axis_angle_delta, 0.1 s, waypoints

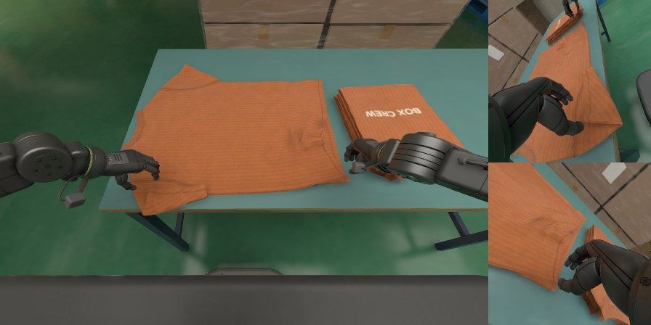R 407 -279 75, -1 1 -100, 100 -4 -1, 26, tips 13 22 104, 17 59 105, 3 61 105, -10 62 103, -23 64 92. L 358 250 75, 0 0 -100, -55 84 0, 42, tips 12 -12 104, 17 -67 105, 3 -67 105, -11 -67 102, -23 -68 92. Base. Head 0 58. Camera 121 0 546, 53 0 -85, 0 -100 0

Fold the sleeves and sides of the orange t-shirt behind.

right position: -0.2 -0.2 -1.6; rotation: 0.00 -0.02 1.00 1.0; gripper: 2.6; thumb: -0.1 -0.3 0.1; index: 0.0 0.1 0.0; middle: 0.0 -0.1 -0.1; ring: 0.0 -0.2 0.0; little: -0.1 -0.2 0.0
left position: -0.6 -0.1 -1.5; rotation: 0.00 0.01 -1.00 4.6; gripper: 3.8; thumb: 0.0 -0.5 0.0; index: 0.0 0.2 0.0; middle: 0.0 0.1 0.0; ring: 0.0 0.0 0.0; little: 0.0 -0.1 0.0
base: 0.0 0.0 0.0
head: -0.3 -0.4
